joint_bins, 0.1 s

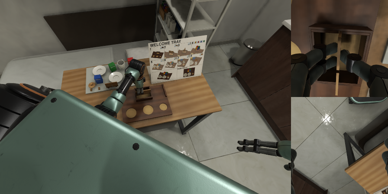R joints -8 90 143 84 -85 -37, 314 -326 340, 0 0 -100, 0 100 0, 126, tips 0 -75 146, 12 74 147, -12 74 147. L joints 13 6 84 7 -98 -142, 481 267 76, -3 -3 -100, 78 63 -5, 0, tips 0 7 145, 12 -9 146, -12 -9 146. Torso joints 859. Base. Camera 110 29 802, 42 22 -88, 46 -89 0

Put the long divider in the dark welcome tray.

128 128 128 128 128 128 255 128 128 128 128 128 128 128 128 128 128 128 126 128 130 128 0 128 128 128 128 128 128 128 128 128 128 128 128 128
